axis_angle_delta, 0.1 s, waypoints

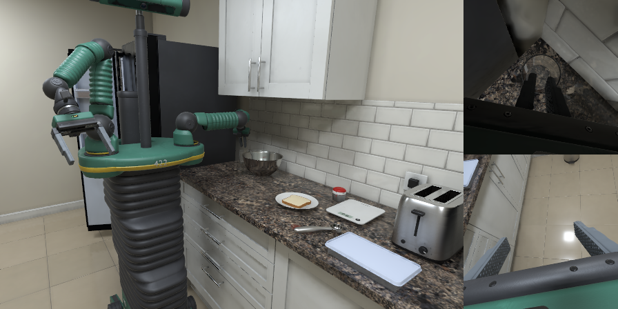R 381 -278 1231, 64 23 -73, 27 -96 -7, 110. L -232 794 1046, -24 37 -90, 85 53 0, 18. Base. Camera 1270 -400 1429, -79 57 -23, 58 81 2

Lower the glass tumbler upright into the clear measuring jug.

right position: 0.0 -0.1 0.0; rotation: 1.00 0.09 0.02 0.1
left position: -0.8 1.2 -2.4; rotation: 0.05 0.14 -0.99 0.7; gripper: 2.6
base: 0.0 0.0 0.0
